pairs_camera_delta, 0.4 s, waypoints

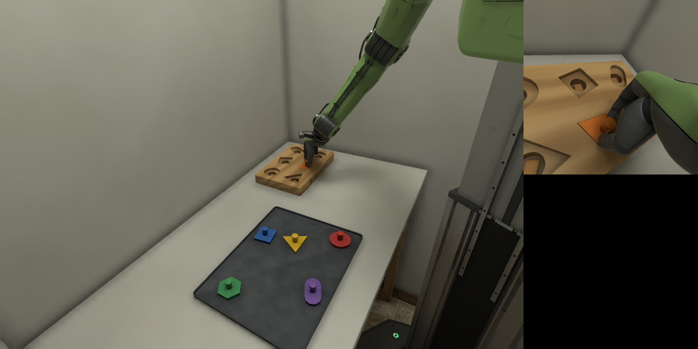R 178 -49 1160, -5 86 52, -9 -52 85, 13, tips 15 27 124, 16 67 125, 7 44 67, -10 41 59. Base. Camera 632, -9 -85 -52

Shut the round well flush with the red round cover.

position x=+0 y=-13 z=-39 rotation rx=+1.7 ry=-2.7 rz=-6.6 grip=+1 thumb thumb_x=+0 thumb_y=+0 thumb_z=+0 index index_x=+0 index_y=+0 index_z=+0 middle middle_x=+0 middle_y=-1 middle_z=+6 ring ring_x=+0 ring_y=-1 ring_z=+5 | base forward=+0 left=+0 turn_left=+0.0
